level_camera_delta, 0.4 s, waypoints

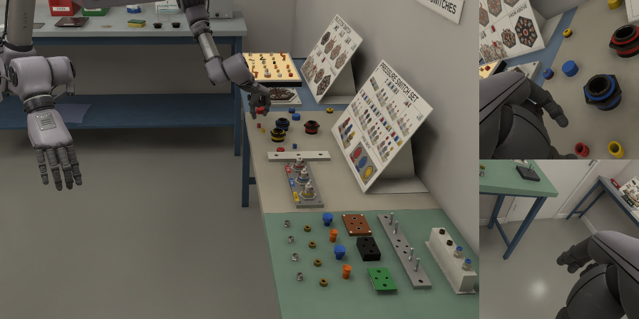R -382 568 962, 0 100 0, 56 0 -83, 96, tips 15 -12 123, 26 105 124, 5 106 125, -16 106 122, -40 102 103. L 79 728 1648, -1 100 0, -69 0 -72, 19, tips 15 -23 124, 23 -70 126, 5 -43 74, -11 -40 66, -27 -37 59. Base. Camera 781, 1 49 87, 100 -1 0

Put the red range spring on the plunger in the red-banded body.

R500500500500500500500t500500500i500500500m500500500r500500500l500500500 L500534500500500500488t500492500i499512500m500500500r500500500l500500499 B500500500
